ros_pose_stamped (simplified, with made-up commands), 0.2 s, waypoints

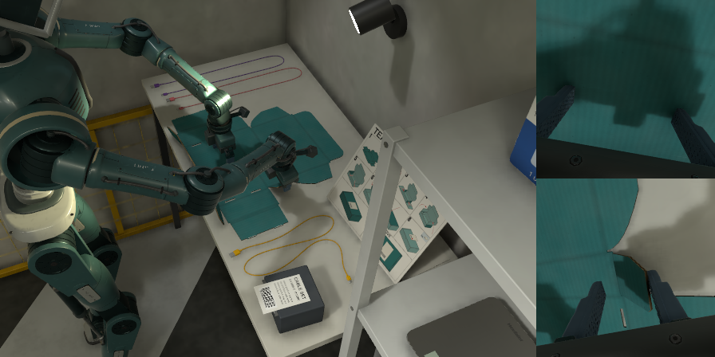R 599 -139 871, 16 29 -94, 10 -96 -27, 48. L 489 43 835, 1 0 -100, 2 -100 0, 110. Base. Camera 124 -1141 2072, 27 62 -73, 92 -40 0
right_pose: {position: {x: 0.5987, y: -0.1392, z: 0.8706}, orientation: {x: -0.985, y: -0.038, z: -0.089, w: 0.143}}
right_gripper: {position: 0.0480}
left_pose: {position: {x: 0.4889, y: 0.0430, z: 0.8348}, orientation: {x: -1.000, y: -0.011, z: -0.005, w: 0.000}}
left_gripper: {position: 0.1098}
base: {forward: 0.0000, left: 0.0000, turn_left: 0.000}

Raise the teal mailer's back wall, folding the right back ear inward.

right_pose: {position: {x: 0.5993, y: -0.1213, z: 0.8825}, orientation: {x: -0.988, y: -0.036, z: -0.087, w: 0.122}}
right_gripper: {position: 0.0425}
left_pose: {position: {x: 0.4876, y: 0.0436, z: 0.8220}, orientation: {x: -1.000, y: -0.008, z: -0.004, w: 0.002}}
left_gripper: {position: 0.1100}
